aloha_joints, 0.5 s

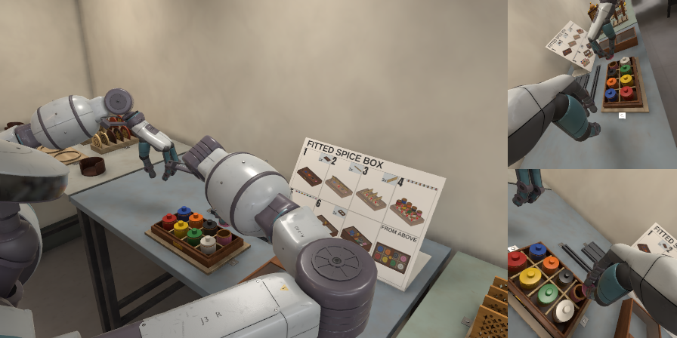R joints 131 12 -85 106 63 -78 64, 663 249 914, 0 -1 -100, 84 55 -1, 2, tips 22 46 153, 34 65 155, 9 70 155. L joints -13 82 68 110 109 -75 -29, 577 538 944, 0 0 -100, -74 67 0, 25, tips 21 -35 153, 30 -80 155, 6 -80 155. Torso joints 254. Base. Camera 238 -608 1511, 47 77 -43, 86 -51 1
[-0.229, 1.434, 1.186, 1.914, 1.894, -1.313, -0.504, 0.21, 0.021, -0.035, 0.153, 0.030, -0.080, 0.155, 0.006, -0.080, 0.155, 2.288, 0.202, -1.476, 1.849, 1.093, -1.357, 1.112, 0.01, 0.022, 0.046, 0.153, 0.034, 0.065, 0.155, 0.009, 0.070, 0.155, 0.254, 0.000, 0.000, 0.000]

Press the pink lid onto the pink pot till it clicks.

[-0.228, 1.433, 1.185, 1.914, 1.895, -1.312, -0.504, 0.21, 0.022, -0.035, 0.153, 0.030, -0.081, 0.155, 0.006, -0.080, 0.155, 2.278, 0.184, -1.480, 1.847, 1.077, -1.358, 1.129, 0.00, 0.023, 0.057, 0.149, 0.032, 0.060, 0.153, 0.009, 0.063, 0.151, 0.254, 0.000, 0.000, 0.000]
